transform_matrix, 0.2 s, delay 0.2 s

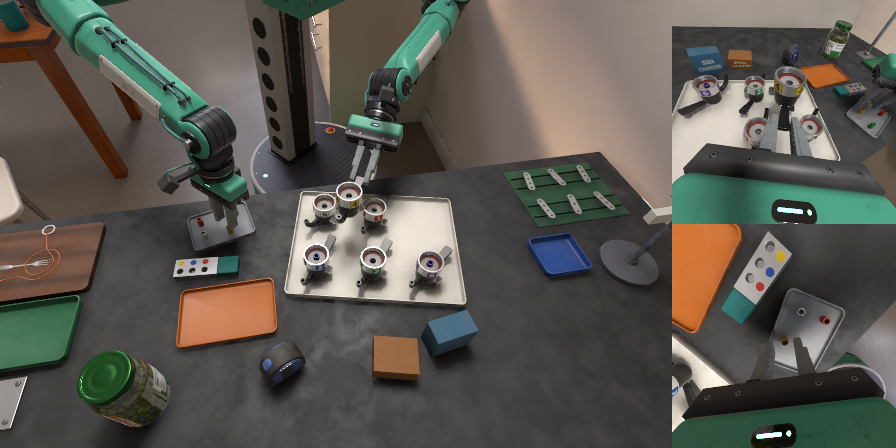R 410 -651 52, 2 -13 -99, -99 -12 0, 28. L 581 -420 118, 32 -81 -48, -93 -36 0, 17. Camera 902 -853 655, -41 46 -79, 74 67 0
right matrix: 0.120 -0.993 0.019 0.410 -0.984 -0.122 -0.131 -0.651 0.133 -0.003 -0.991 0.052; gripper: 0.028
left matrix: 0.175 -0.931 0.319 0.581 -0.451 -0.364 -0.815 -0.420 0.875 -0.001 -0.484 0.118; gripper: 0.017

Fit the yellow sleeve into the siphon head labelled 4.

right matrix: 0.119 -0.993 0.021 0.409 -0.984 -0.121 -0.133 -0.651 0.134 -0.004 -0.991 0.044
left matrix: 0.174 -0.931 0.320 0.581 -0.447 -0.365 -0.817 -0.420 0.877 -0.001 -0.480 0.118; gripper: 0.000
